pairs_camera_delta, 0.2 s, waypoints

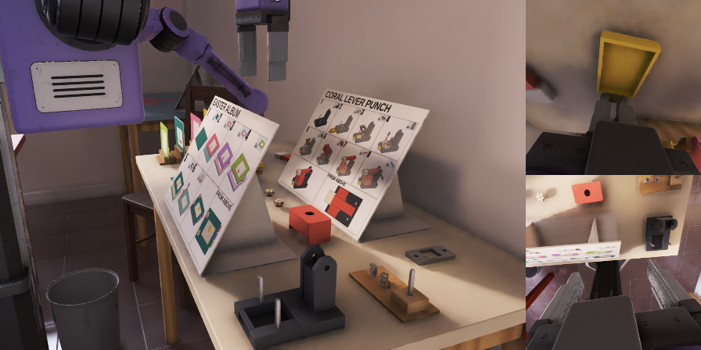R -2 -174 738, 1 95 30, 45 26 -85, 94. L -40 -65 1486, -8 75 65, -97 9 -22, 13. Base. Camera 1190, -1 -95 -30

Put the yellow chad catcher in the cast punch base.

R: position x=+0 y=+0 z=+0 | L: position x=+0 y=-18 z=-6 rotation rx=-0.1 ry=-0.1 rz=+0.0 grip=-13 | base forward=+0 left=+0 turn_left=+0.0
